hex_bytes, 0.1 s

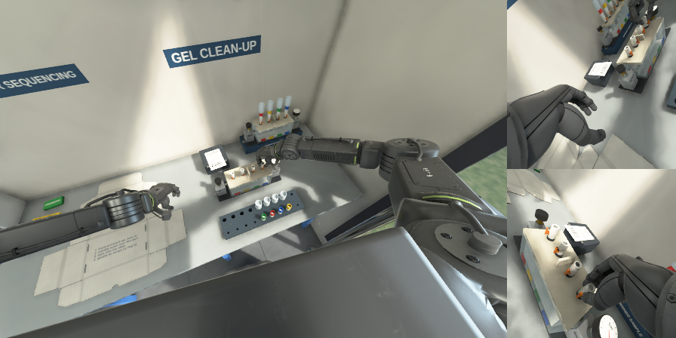R 40 607 435, -8 100 -1, -76 -5 65, 7, tips 11 27 104, 20 46 105, 5 48 104, -9 36 47, -18 35 43. L -278 548 237, -1 100 1, -7 1 -100, 34, tips 13 -16 104, 20 -62 105, 5 -62 105, -9 -34 55, -18 -33 50. Base. Head -14 56. Camera 1532, 0 83 56, 100 0 0

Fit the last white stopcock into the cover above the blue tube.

800800800800800800FFF800800800800800800800800800800800800800800800800800800800800800948800800800800800800800800800800800800800800800800800800800800
